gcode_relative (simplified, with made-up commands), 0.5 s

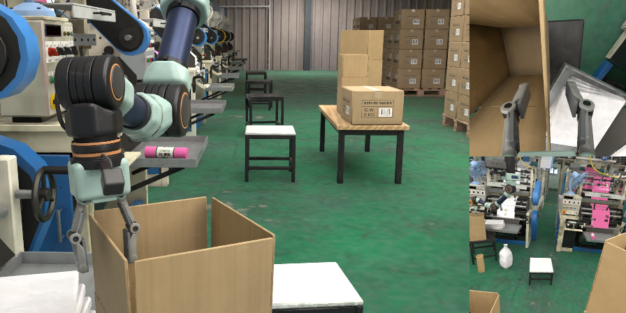R 280 -469 729, 6 0 -100, -42 -91 -2, 53. Base. Camera 876 -924 1017, -62 76 -20, 77 63 0

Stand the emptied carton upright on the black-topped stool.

G91 G1 X-1.0 Y-6.2 Z83.3 A-10.7 B-6.2 C0.5 S95.9
